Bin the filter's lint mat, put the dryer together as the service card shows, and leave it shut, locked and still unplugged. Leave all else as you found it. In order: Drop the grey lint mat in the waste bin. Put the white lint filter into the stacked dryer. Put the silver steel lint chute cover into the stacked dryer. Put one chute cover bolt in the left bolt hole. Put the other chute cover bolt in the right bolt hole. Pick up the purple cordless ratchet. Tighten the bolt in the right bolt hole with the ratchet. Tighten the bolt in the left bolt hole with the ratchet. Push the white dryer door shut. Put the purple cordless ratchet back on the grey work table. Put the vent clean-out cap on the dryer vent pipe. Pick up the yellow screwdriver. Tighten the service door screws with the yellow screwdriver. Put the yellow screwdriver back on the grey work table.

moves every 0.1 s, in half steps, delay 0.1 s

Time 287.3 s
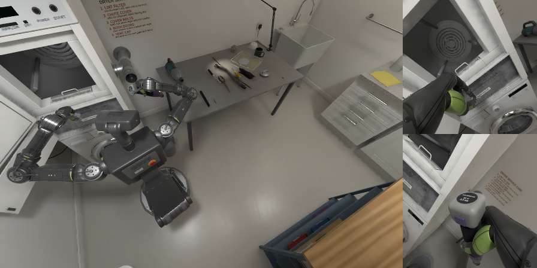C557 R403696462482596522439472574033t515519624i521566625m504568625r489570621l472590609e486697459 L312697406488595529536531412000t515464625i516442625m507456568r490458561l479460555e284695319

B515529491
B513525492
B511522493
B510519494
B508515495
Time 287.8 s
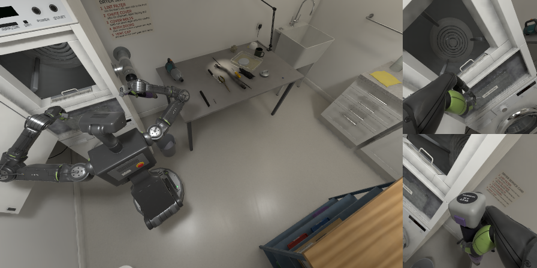C557 R391696460483596522442472576033t515519624i521566625m504568625r489570621l472590609e474697454 L299697406489595529533531411000t515464625i516442625m507456568r490458561l479460555e268695320

B506512496
B505509497
B503506498
hold
hold
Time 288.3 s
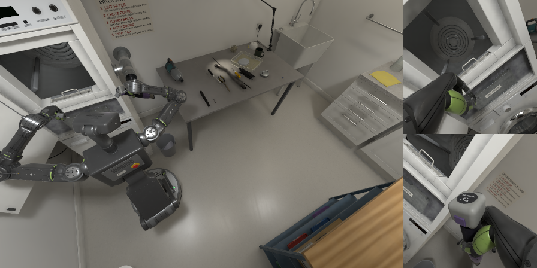C557 R388696459483596523442472577033t515519624i521566625m504568625r489570621l472590609e471697452 L295697407490595529533531411000t515464625i516442625m507456568r490458561l479460555e263695321

hold
hold
hold
hold
hold
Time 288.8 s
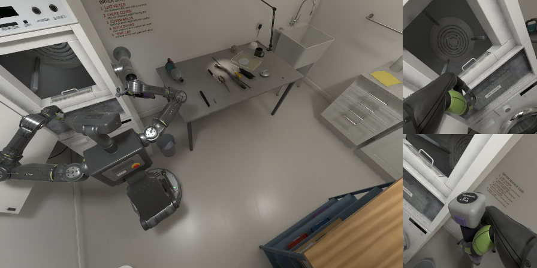C557 R388696460483596522442472577033t515519624i521566625m504568625r489570621l472590609e471697453 L295697407489595529533531411000t515464625i516442625m507456568r490458561l479460555e263695321

hold
hold
L504502501500506508500
L510508506498514517500
L512510508496518521500
L512510508497520523500
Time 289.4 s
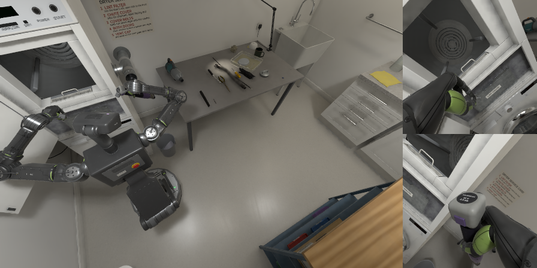C557 R388696459483596523442472577033t515519624i521566625m504568625r489570621l472590609e471697453 L296698408484594529524532408000t515464625i516442625m507456568r490458561l479460555e263695322

L512512508497520525500
L512512508497520525500
L514512507497518523500
L514512507497518523500
Rt496518496r500497499 L512512508497520523500
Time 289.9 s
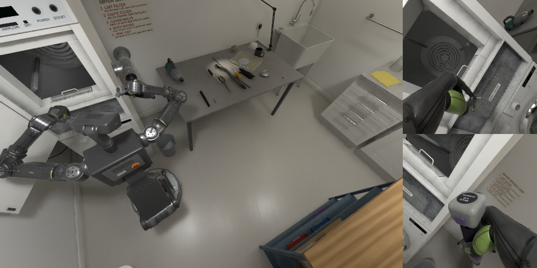C557 R388696459483596523442472577033t515519624i521566625m504568625r489570621l472590609e471697453 L299701411468590530500531405000t515464625i516442625m507456568r490458561l479460555e263696326

L510512508497520523500
L512512508497520523500
L512510508497520523500
L512510508497518523500
L512512508497518523500
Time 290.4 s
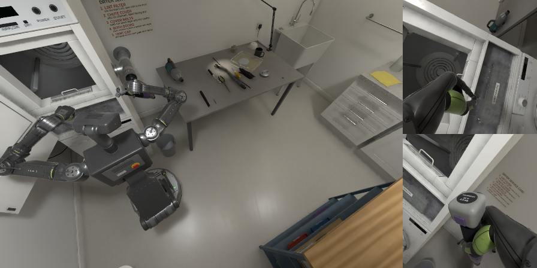C557 R388696459483596523442472577033t515519624i521566625m504568625r488570621l472590609e471697453 L301705415455582534475525406000t515464625i516442625m507456568r490458561l479460555e263697329

L511514506497520523500
L511514506497520523500
L511512506497520523500
L512512508497520523500
L510512508497518523500
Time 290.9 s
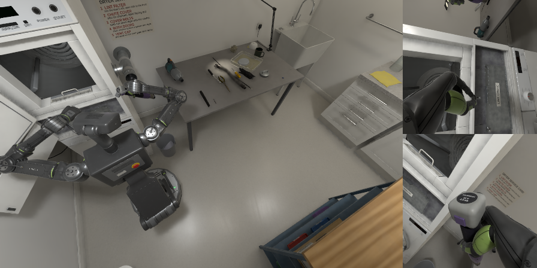C557 R388696459483596523442472577033t515519624i521566625m504568625r488570621l472590609e471697453 L304708418444572541454514412000t515464625i516442625m507456568r490458561l479460555e263698331

L510512506497518523500
L510512506497520523500e503496505
L510512506497520523500
L510512506497520523500
L511512506497520523500
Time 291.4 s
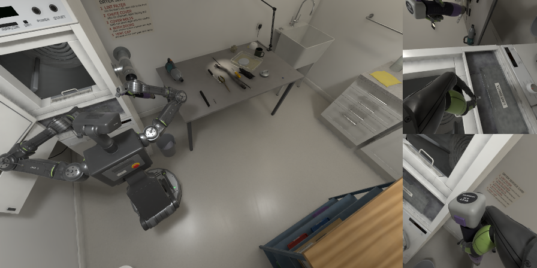C557 R388696460483596522442472577033t515519624i521566625m504568625r488570621l472590609e471697453 L307712421438561549437499422000t515464625i516442625m507456568r490458561l479460555e264697333

L510512508497520523500
L508512509497518523500
L508512509497518523500
L510512508497520523500
L510512506497520523500
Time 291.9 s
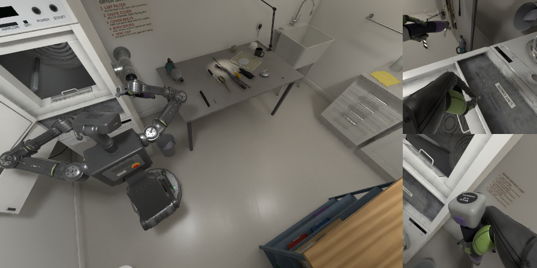C557 R388696460483596522442472577033t515519624i521566625m504568625r488570621l472590609e471697453 L309715424435548559426481435000t515464625i516442625m507456568r490458561l479460555e264698336

L508512507497520523500
L508512507497520523500
L508512507497518523500
L510512506497518523500
L510512506497520523500
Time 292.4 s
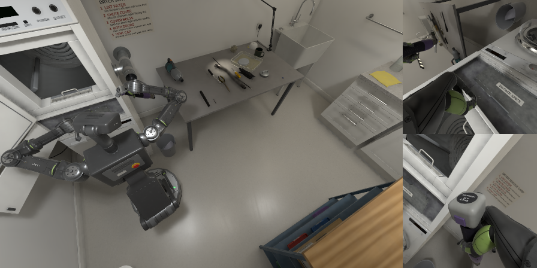C557 R388696460483596523442472577033t515519624i521566625m504568625r488570621l472590609e471697453 L312718428438536569422462450000t515464625i516442625m507456568r490458561l479460555e264699339

L509512504497520523500
L507512503497518523500
L504506501499512515500
Rt495518496i501500500r499498500 L502500498
L499498496500500500500
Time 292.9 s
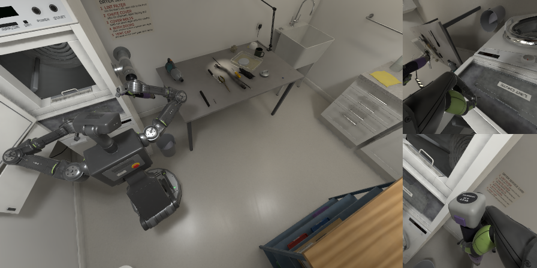C557 R388696460483596522442472577033t515519624i521566625m504568625r488570621l472590609e471697453 L314721430443527577424447463000t515464625i516442625m507456568r490458561l479460555e265699340

hold
hold
hold
L501496494
hold
L499496494
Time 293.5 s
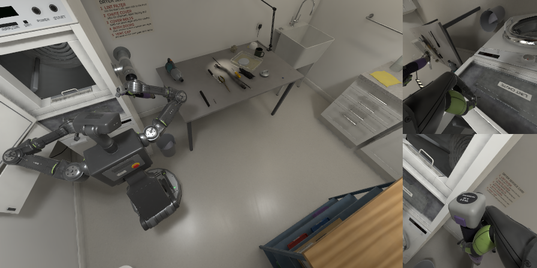C557 R388696460483596522442472577034t515519624i521566625m504568625r487570621l472590609e471697453 L314721429443528577424447462000t515464625i516442625m507456568r490458561l479460555e265699340

hold
L499498496
hold
L502502498499504506500
L504508501497512515500
L507512505496518521500
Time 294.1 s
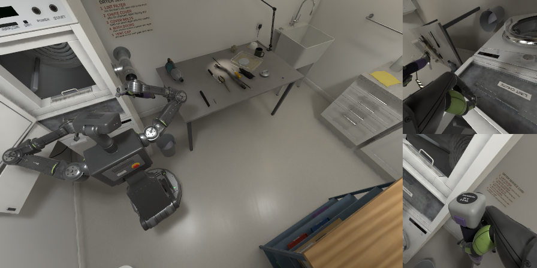C557 R388696460483596522442472577034t515519624i521566625m504568625r487570621l472590609e471697453 L314722430444526578425445465000t515464625i516442625m507456568r490458561l479460555e265698340

L508512507497520523500
L508510507497520523500
L508512507497518523500e504490509
L508512507497518523500
L508512507497520523500
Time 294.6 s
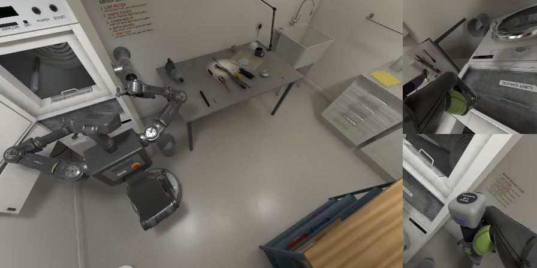C557 R388696460483596522442472577034t515519624i521566625m504568625r487570621l472590609e471697453 L317725433454518587434428480000t515464625i516442625m507456568r490458561l479460555e266697343

L508512507497520523500
L506510507497520523500
L506510507497520523500
L506510507497518523500
Ri499499500m501490496r501497499 L508512507495518524500
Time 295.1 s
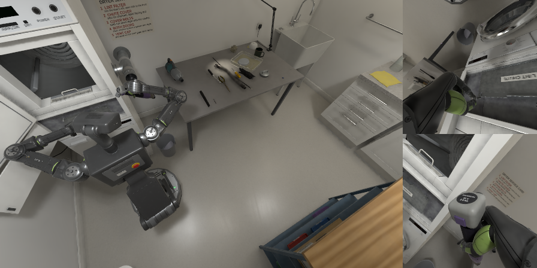C557 R388696460483596522442472577034t515519624i521566625m504568625r487570621l472590609e471697453 L319728436468512594449414493000t515464625i516442625m507456568r490458561l479460555e266696345

L508510507495520524500
L506510507497520523500
L506510507497520523500
L506510507497518523500
L506510507497518523500
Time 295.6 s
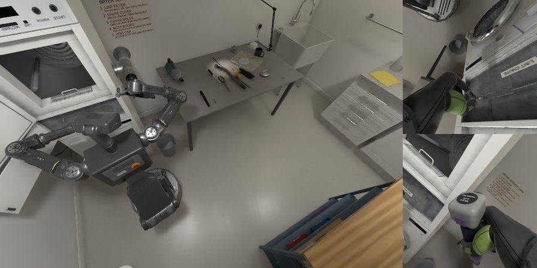C557 R388696460483596522442472577034t515519624i521566625m504568625r488570621l472590609e471697453 L322732439483511598469405505000t515464625i516442625m507456568r490458561l479460555e268694348

L506510509497520523500
L508510509497520523500
L508510507497518523500
L506510507497518525500
L506510509497520525500
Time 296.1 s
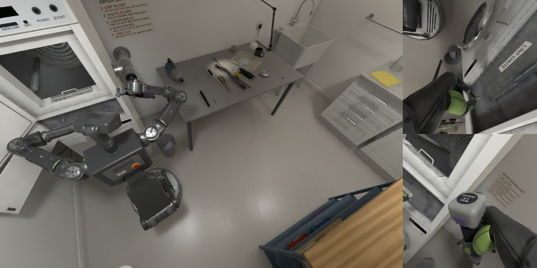C557 R388696460483596522442472577034t515519624i521566625m504568625r488570621l472590609e471697453 L324735442498511599492401511000t515464625i516442625m507456568r490458561l479460555e270692352

L506508509497520523500
L506508509495518524500
L505508513495518524500
L496508521498516519500
L487504534498510511500
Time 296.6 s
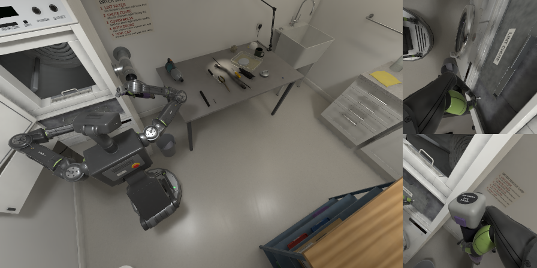C557 R388696460483596522442472577034t515519624i521566625m504568625r488570621l472590609e471697453 L327739446513517598517402514000t515464625i516442625m507456568r490458561l479460555e273689356

L480500539499504504500
Rt497518496 L480498539500502502500
L484498528
hold
hold
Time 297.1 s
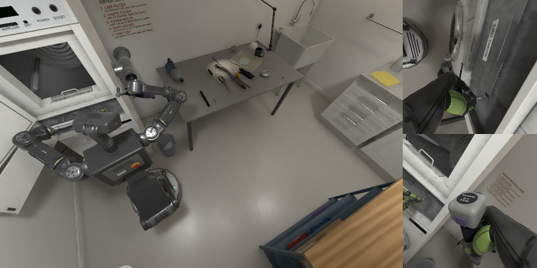C557 R388696460483596522442472577034t515519624i521566625m504568625r488570621l472590609e471697453 L322739456516518597521403514000t515464625i516442625m507456568r490458561l479460555e274689359

hold
hold
hold
hold
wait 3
L495502503
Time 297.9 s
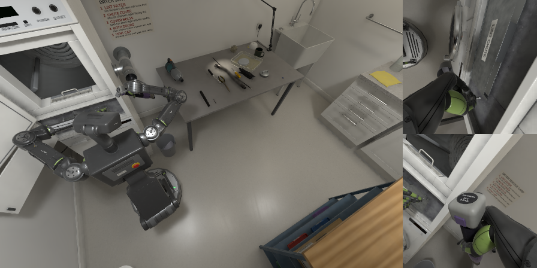C557 R388696460483596522442472577034t515519624i521566625m504568625r488570621l472590609e471697453 L322739456516518597521403514000t515464625i516442625m507456568r490458561l479460555e274689359

L492506510
L491506514
L492504512
L495502505
L498500498
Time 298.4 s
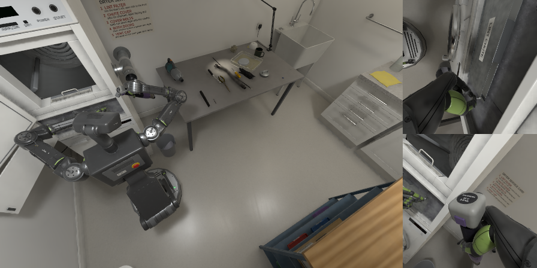C557 R388696460483596522442472577034t515519624i521566625m504568625r488570621l472590609e471697453 L320741459516518597521403514000t515464625i516442625m507456568r490458561l479460555e274691361

hold
hold
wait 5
L496496501
L495496505
L495496507
